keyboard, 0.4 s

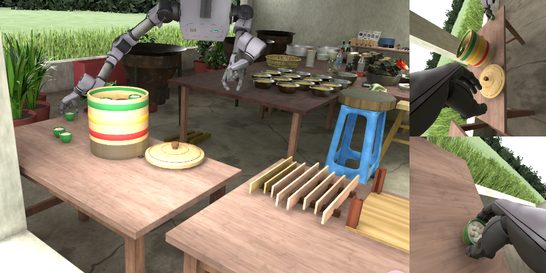R -752 676 2066, 0 100 0, -98 0 -21, 55, tips 15 11 125, 24 80 126, 5 80 126, -11 40 66, -27 37 60. L 154 390 1726, 1 94 -35, 100 1 4, 32, tips 15 -23 124, 23 -70 125, 5 -70 126, -11 -40 66, -27 -37 59. Base. Camera 711, 2 35 94, 100 -5 0

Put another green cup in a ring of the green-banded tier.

R> d1 r18 s8 x16 thumb 1 10 -2 index -1 -7 -1 middle 0 -7 -2 ring 0 0 -3 little 0 0 -2 L> x1
